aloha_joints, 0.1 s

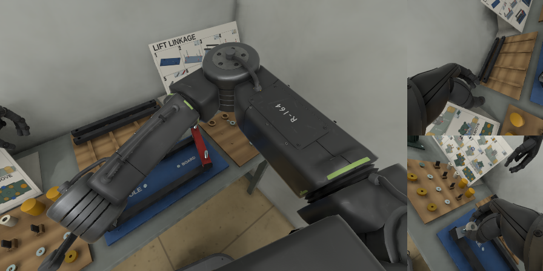R joints 96 -2 -101 120 52 -78 95, 324 155 121, -1 0 -100, 82 57 0, 17, tips 13 23 105, 20 53 105, 5 53 105, -9 36 47, -18 35 43. L joints 129 70 -123 112 88 -54 25, 516 290 223, 0 0 -100, -95 32 0, 27, tips 12 -19 105, 20 -59 105, 6 -59 106, -8 -34 55, -17 -32 50. Torso joints 655. Base. Head -20 50. Camera 126 -24 541, 60 -22 -76, -34 -94 0
[2.244, 1.225, -2.150, 1.963, 1.539, -0.942, 0.429, 0.33, 0.012, -0.019, 0.105, 0.020, -0.059, 0.105, 0.006, -0.059, 0.106, -0.008, -0.034, 0.055, -0.017, -0.032, 0.050, 1.679, -0.035, -1.759, 2.096, 0.909, -1.354, 1.663, 0.21, 0.013, 0.023, 0.105, 0.020, 0.053, 0.105, 0.005, 0.053, 0.105, -0.009, 0.036, 0.047, -0.018, 0.035, 0.043, 0.655, 0.000, 0.000, 0.000, -0.352, 0.869]

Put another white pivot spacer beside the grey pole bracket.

[2.244, 1.224, -2.149, 1.962, 1.539, -0.942, 0.428, 0.33, 0.012, -0.019, 0.105, 0.020, -0.059, 0.105, 0.006, -0.058, 0.106, -0.008, -0.034, 0.055, -0.017, -0.032, 0.050, 1.630, -0.036, -1.784, 2.090, 0.855, -1.360, 1.665, 0.03, 0.014, 0.033, 0.102, 0.019, 0.048, 0.104, 0.005, 0.047, 0.102, -0.009, 0.036, 0.047, -0.018, 0.035, 0.043, 0.654, 0.000, 0.000, 0.000, -0.351, 0.869]
